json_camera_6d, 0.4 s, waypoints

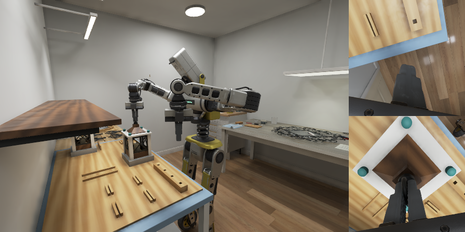R -259 25 1052, 1 99 17, 100 -2 1, 5. L 18 90 658, 1 99 17, 100 -2 6, 0. Base. Camera 486, -1 -99 -17
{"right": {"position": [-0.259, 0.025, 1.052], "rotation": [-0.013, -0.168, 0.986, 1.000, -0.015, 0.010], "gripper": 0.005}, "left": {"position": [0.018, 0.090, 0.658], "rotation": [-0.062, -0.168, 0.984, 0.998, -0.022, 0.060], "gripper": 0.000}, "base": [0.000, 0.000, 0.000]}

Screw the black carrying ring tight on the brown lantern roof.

{"right": {"position": [-0.259, 0.026, 1.053], "rotation": [-0.001, -0.169, 0.986, 1.000, -0.013, -0.002], "gripper": 0.052}, "left": {"position": [0.018, 0.090, 0.658], "rotation": [-0.062, -0.168, 0.984, 0.998, -0.022, 0.060], "gripper": 0.000}, "base": [0.000, 0.000, 0.000]}
